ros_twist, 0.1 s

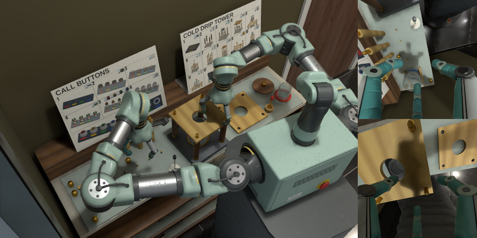R 373 63 222, 1 1 -100, -51 -86 -2, 92, tips 0 -54 146, 47 27 146, -47 27 146. L 320 394 247, 0 0 -100, -90 -43 0, 69, tips 0 43 146, 37 -21 146, -37 -22 147. Base. Camera -392 571 1345, 56 -25 -79, -41 -91 0

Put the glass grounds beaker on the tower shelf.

right_twist: {linear: {x: 0.014, y: -0.087, z: 0.118}, angular: {x: 0.00, y: 0.00, z: 0.00}}
right_gripper: {position: 0.086}
right_thumb: {thumb_x: 0.000, thumb_y: 0.056, thumb_z: 0.000}
right_index: {index_x: -0.045, index_y: -0.032, index_z: 0.001}
right_middle: {middle_x: 0.041, middle_y: -0.019, middle_z: 0.000}
left_twist: {linear: {x: 0.000, y: 0.000, z: 0.000}, angular: {x: 0.00, y: 0.00, z: 0.00}}
left_gripper: {position: 0.070}
left_thumb: {thumb_x: 0.000, thumb_y: 0.000, thumb_z: 0.000}
left_index: {index_x: 0.000, index_y: 0.000, index_z: 0.000}
left_middle: {middle_x: 0.000, middle_y: 0.000, middle_z: 0.000}
cmd_vel: {linear: {x: 0.000, y: 0.000}, angular: {z: 0.00}}
